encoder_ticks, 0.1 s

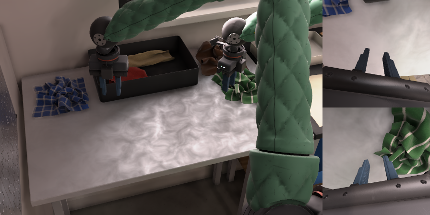R joints 122 3 -122 91 -55 63 23, 734 189 73, 0 0 -100, 74 -67 0, 33. L joints 138 -9 129 108 45 57 -76, 649 585 144, 0 0 -100, -14 -99 0, 33. Torso joints 550. Camera -356 519 943, 75 -7 -66, -9 -100 0
3435,2078,658,3082,1420,2769,2306,33,3622,1950,3516,3273,2557,2694,1185,33,550

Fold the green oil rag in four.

3433,2068,641,3082,1421,2755,2361,33,3622,1950,3516,3273,2557,2694,1186,33,550
